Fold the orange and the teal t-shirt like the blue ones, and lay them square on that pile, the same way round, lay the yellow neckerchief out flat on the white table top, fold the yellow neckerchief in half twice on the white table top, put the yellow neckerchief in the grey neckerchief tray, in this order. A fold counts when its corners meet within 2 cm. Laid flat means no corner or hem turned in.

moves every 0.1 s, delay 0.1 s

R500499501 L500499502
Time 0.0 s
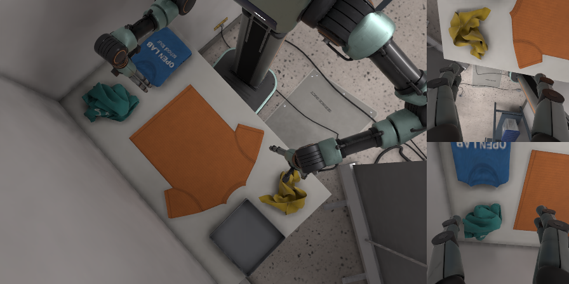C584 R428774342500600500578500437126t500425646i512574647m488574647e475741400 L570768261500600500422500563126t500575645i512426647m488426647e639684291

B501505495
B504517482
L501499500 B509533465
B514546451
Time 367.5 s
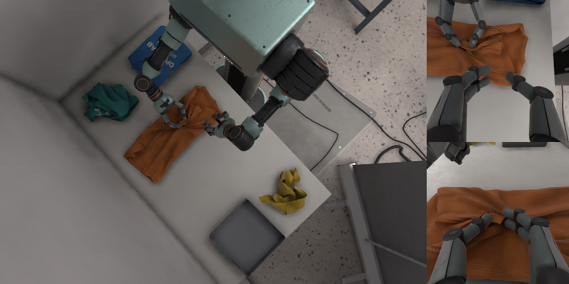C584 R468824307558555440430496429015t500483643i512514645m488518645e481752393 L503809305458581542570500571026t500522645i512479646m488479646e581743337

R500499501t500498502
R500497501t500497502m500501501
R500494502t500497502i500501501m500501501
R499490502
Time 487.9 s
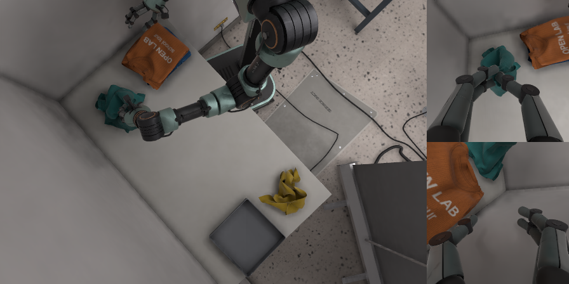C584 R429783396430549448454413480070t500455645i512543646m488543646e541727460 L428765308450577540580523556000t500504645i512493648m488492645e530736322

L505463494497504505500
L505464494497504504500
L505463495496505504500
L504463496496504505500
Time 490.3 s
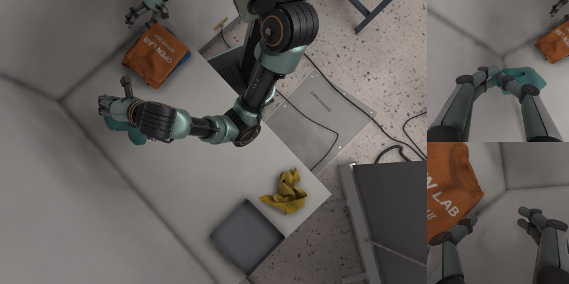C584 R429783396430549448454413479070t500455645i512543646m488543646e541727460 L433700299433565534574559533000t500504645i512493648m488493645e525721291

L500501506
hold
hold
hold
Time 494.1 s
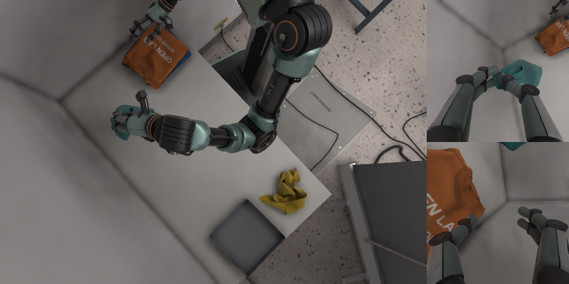C584 R436784379435549442456413476070t500455645i512543646m488543646e543727449 L447700284430566528571559539000t500504645i512493648m488493645e543721279

B481556563
B486551554
B492541543
B497525527
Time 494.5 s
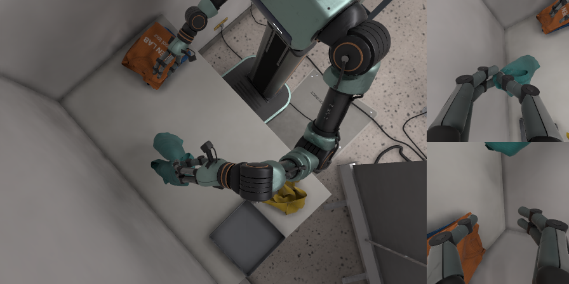C584 R458784345446549432461413469070t500455645i512543646m488543646e552728429 L486700254427566516563559550000t500504645i512493648m488493645e582720264

hold
hold
hold
hold
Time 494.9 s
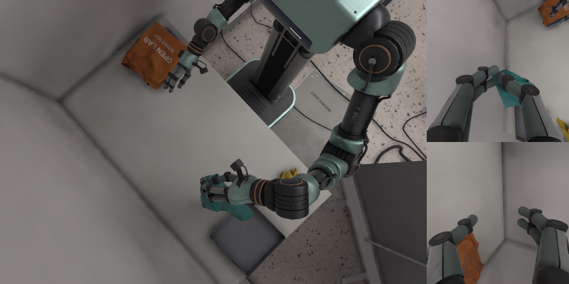C584 R466783334449549429463413467070t500455645i512543646m488543646e555728420 L499700244425565512560559554000t500504645i512493648m488493645e595719259

hold
hold
hold
L507502497
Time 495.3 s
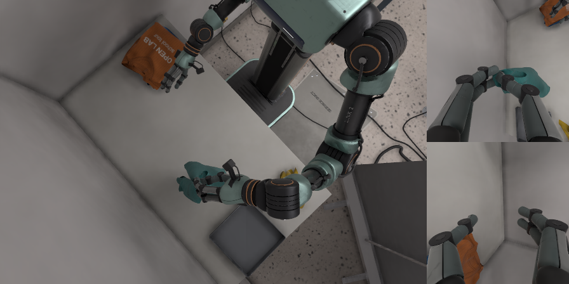C584 R464784334449549429463413467070t500455645i512543646m488543646e555728420 L496700244426566512561558554000t500504645i512493648m488493645e595718258

hold
hold
L502501499
R502500500
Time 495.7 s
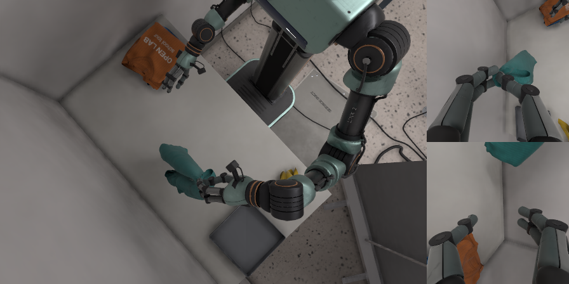C584 R465784334449549429463413467070t500455645i512543646m488543646e555728420 L497700244426566512561558554000t500504645i512493648m488493645e595718259

L506501498
R504500499
hold
hold
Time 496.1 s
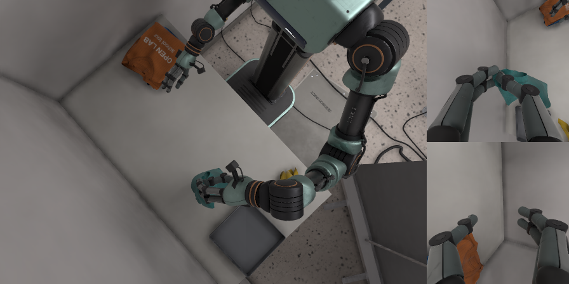C584 R465784334449549429463413467070t500455645i512543646m488543646e555728420 L497700244426566512561559554000t500504645i512493648m488493645e596718258

hold
hold
hold
hold
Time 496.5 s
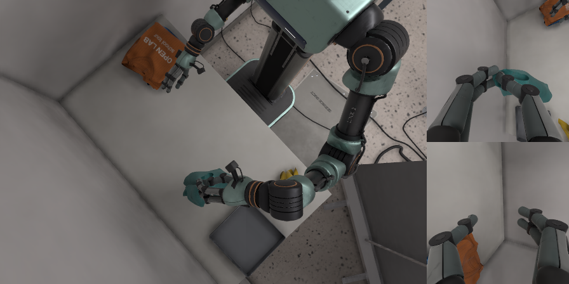C584 R464784334449549429463413467070t500455645i512543646m488543646e555728420 L497700244426566512561558554000t500504645i512493648m488493645e596718258

hold
hold
hold
hold
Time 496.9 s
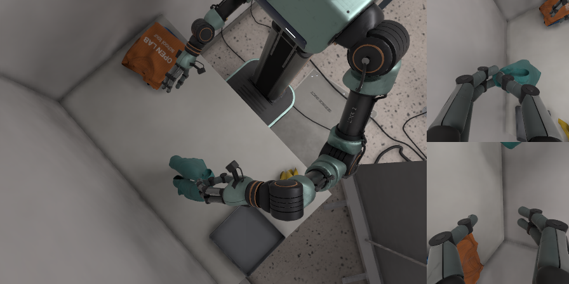C584 R465784334449549429463413467070t500455645i512543646m488543646e555728420 L497700244426566512561559554000t500504645i512493648m488493645e596718258

hold
hold
hold
hold
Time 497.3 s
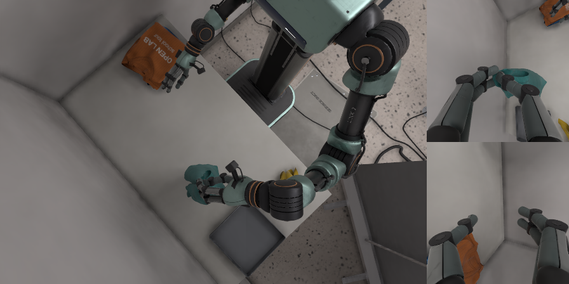C584 R464784334449549429463413467070t500455645i512543646m488543646e555728420 L497700244426566512561558554000t500504645i512493648m488493645e596718258

hold
hold
hold
hold
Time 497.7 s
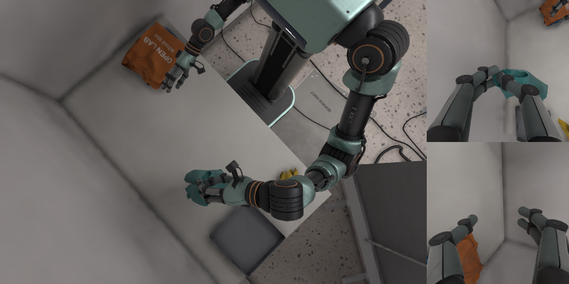C584 R464784334449549429463413467070t500455645i512543646m488543646e555728420 L497700244426566512561558554000t500504645i512493648m488493645e596718258

hold
hold
hold
hold
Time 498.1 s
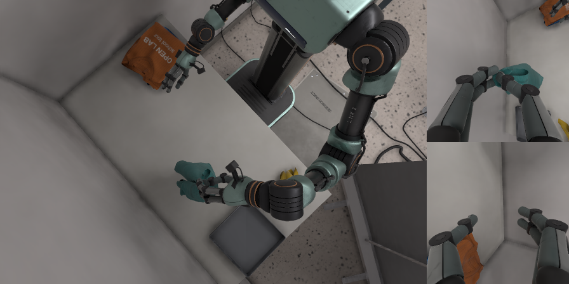C584 R464784334449549429463413467070t500455645i512543646m488543646e555728420 L497700244426566512561559554000t500504645i512493648m488493645e596718258

hold
hold
hold
hold
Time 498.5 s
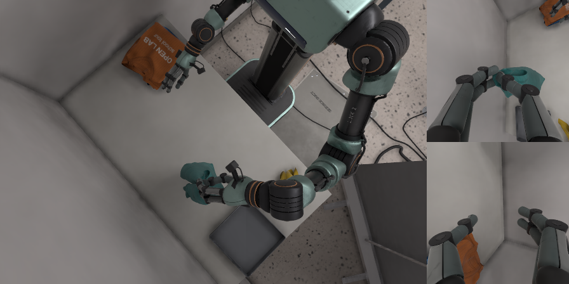C584 R464784334449549429463413467070t500455645i512543646m488543646e555728420 L497700244426566512561558554000t500504645i512493648m488493645e596718258

hold
hold
hold
hold
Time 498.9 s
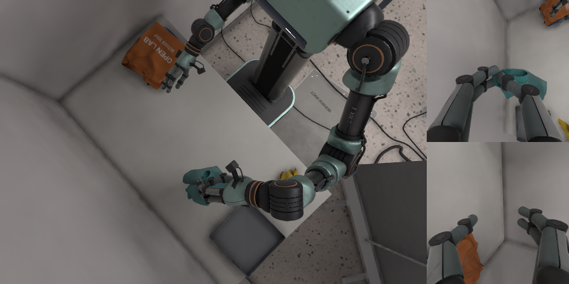C584 R464784334449549429463413467070t500455645i512543646m488543646e555728420 L497700244426566512561558554000t500504645i512493648m488493645e596718258

hold
hold
hold
hold
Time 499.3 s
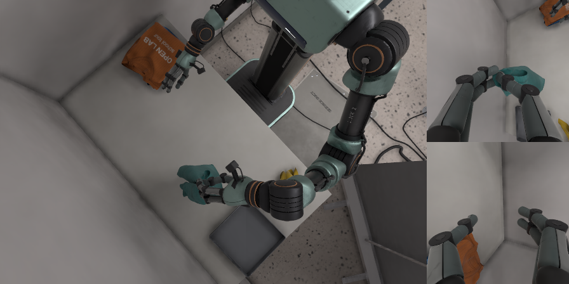C584 R464784334449549429463413467070t500455645i512543646m488543646e555728420 L497700244426566512561559554000t500504645i512493648m488493645e596718258

hold
hold
hold
hold
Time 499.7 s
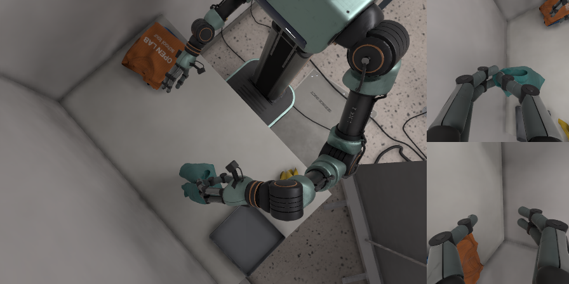C584 R464784334449549429463413467070t500455645i512543646m488543646e555728420 L497700244426566512561558554000t500504645i512493648m488493645e596718258

hold
hold
hold
hold
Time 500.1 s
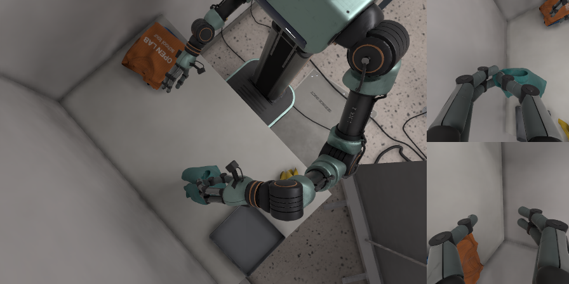C584 R464784334449549429463413467070t500455645i512543646m488543646e555728420 L497700244426566512561558554000t500504645i512493648m488493645e596718258

hold
hold
L503502500499501500500
R502500499499500499500 L503502500498502501500
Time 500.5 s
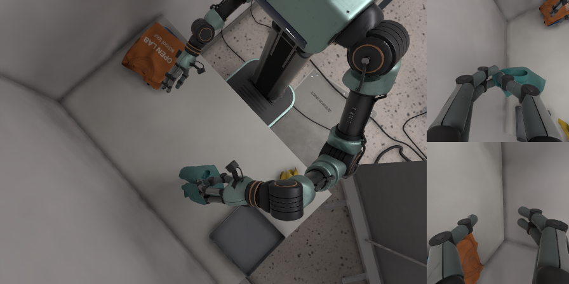C584 R464784334449549429463413467070t500455645i512543646m488543646e555728420 L497700244426566512561559554000t500504645i512493648m488493645e596718258

R502500498499500497500 L503501501495505501500
R502499497498499495500 L504502502493507502500
R502498496497499494500 L503502504490510502500
R502498496497499493500 L503502505488512502500
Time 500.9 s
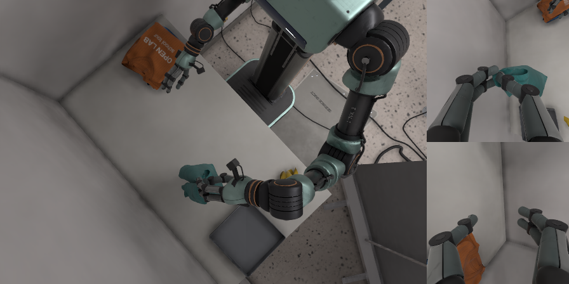C584 R465783334451550428459414468070t500455645i512543646m488543646e554729420 L497700244426566513563562547000t500504645i512493648m488493645e595718259

R502498495496499492500 L502501505487514503500
R502498495496499492500 L503502505488514503500
R502499495496499492500 L503503505488513503500
R502498495496499492500 L503502505487513503500
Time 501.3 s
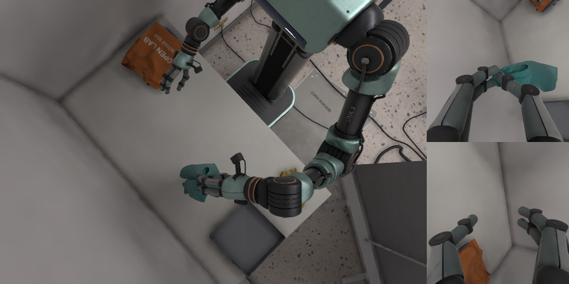C584 R465782332458551425450418472070t500455645i512543646m488543646e550730422 L497700247426565515567571523000t500504645i512493648m488493645e595719259

R502498496496498492500 L503502504487514503500
R502498496497498492500 L503502505487514504500
R502499495497499492500 L503502505487513504500
R502498495496499492500 L503502505487513504500
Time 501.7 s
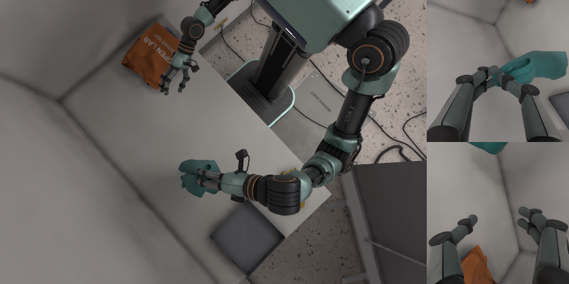C584 R465782330466552422442423475070t500455645i512543646m488543646e546731424 L496701250426565517566575497000t500503645i512493648m488493645e594720260

R502498495496499492500 L503501504487513503500
R502498495496499492500 L503502504488513503500
R502499495496499492500 L503502505488513504500
R502498495496499492500 L503502505487514504500
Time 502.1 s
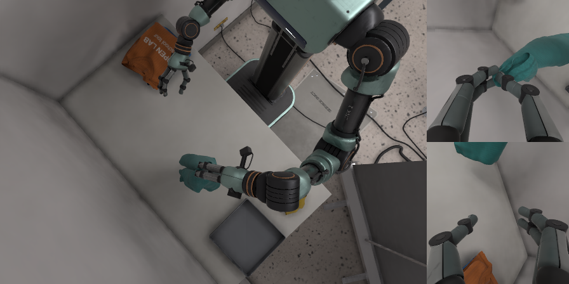C584 R465781328473551419433429478070t500455645i512543646m488543646e542733425 L496701252426565519559575472000t500503645i512493648m488493645e593721262

R502498495496498492500 L503502505487514504500
R502498495496498492500 L503502504487513504500
R501498495497499492500 L503502504488513504500
R502498495497499492500 L503502504488513505500
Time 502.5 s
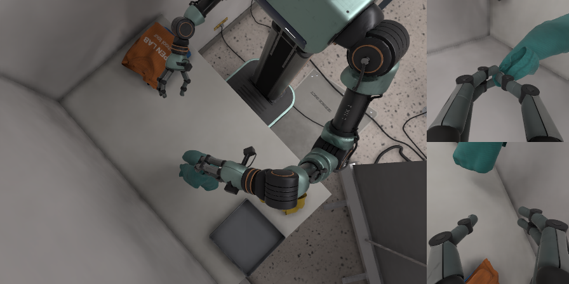C584 R465780327480549415426436480070t500455645i512543646m488543646e537734426 L496701255427565521547571448000t500503645i512494648m488493645e592722263

R502498495496499492500 L503502505487513505500
R502499495496499492500 L503502505487513505500
R502498495496499492500 L503502505487513504500
R502499495496498492500 L503502505487513504500
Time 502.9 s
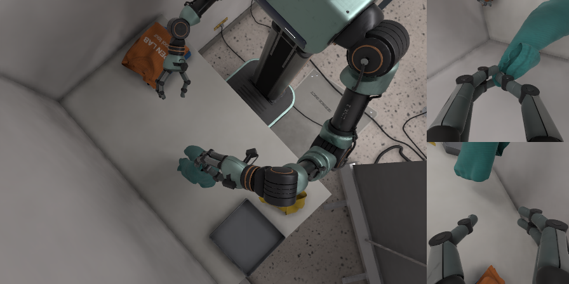C584 R465779325487547413419444482070t500455645i512543646m488543646e532735426 L495701257427564523532562428000t500503645i512494648m488493645e591723264

R502499495496498492500 L502502504487513505500
R502498495496499492500 L503502504488514505500
R503498495496499492500 L503502504488513505500
R503498495496499492500 L503502504487513505500
